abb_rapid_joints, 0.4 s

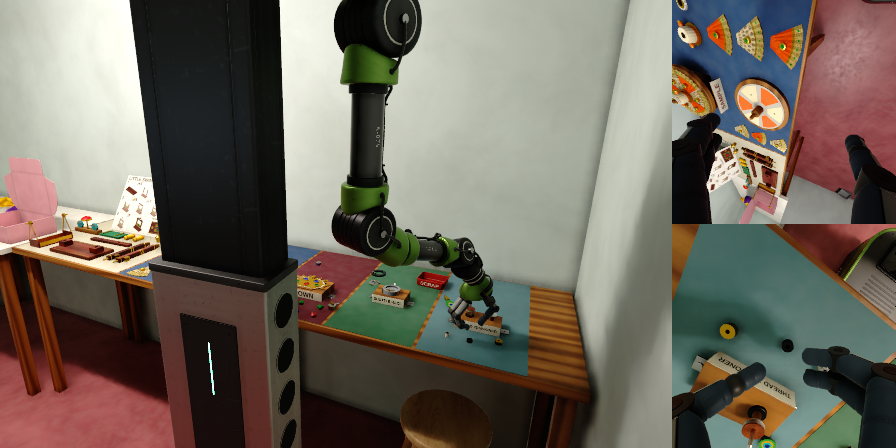R joints 30 -9 83 -24 -39 -142, 380 -430 848, 0 -1 -100, -59 81 -1, 33, tips 0 -26 130, 12 25 131, -12 25 131. L joints 33 -23 128 -28 -111 -35, 281 427 1048, 33 34 -88, -94 6 -33, 126, tips 0 75 145, 12 -74 147, -12 -74 147. Torso joints 834. Base. Camera -689 -454 1441, 89 36 -29, 38 -93 0
T_ROB_R: MoveAbsJ [30.4,-9.0,83.4,-24.3,-39.1,-142.4], vmax, fine, tool0;
T_ROB_R: g_MoveTo 33.5;
T_ROB_R: Set_thumb [0.0,-25.6,129.8];
T_ROB_R: Set_index [11.5,24.8,130.5];
T_ROB_R: Set_middle [-11.5,25.1,130.8];
T_ROB_L: MoveAbsJ [33.0,-22.8,127.8,-28.4,-110.7,-34.8], vmax, fine, tool0;
T_ROB_L: g_MoveTo 126.1;
T_ROB_L: Set_thumb [0.0,75.2,145.4];
T_ROB_L: Set_index [11.5,-74.1,146.5];
T_ROB_L: Set_middle [-11.5,-74.1,146.5];
Set_torso [833.9];
Set_base [0.0,0.0,0.0];

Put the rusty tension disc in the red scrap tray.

T_ROB_R: MoveAbsJ [23.7,-3.2,87.0,-25.0,-50.5,-139.6], vmax, fine, tool0;
T_ROB_R: g_MoveTo 33.7;
T_ROB_R: Set_thumb [0.0,-25.9,129.7];
T_ROB_R: Set_index [11.5,25.2,130.5];
T_ROB_R: Set_middle [-11.5,25.5,130.7];
Set_base [-0.1,-0.1,0.0];
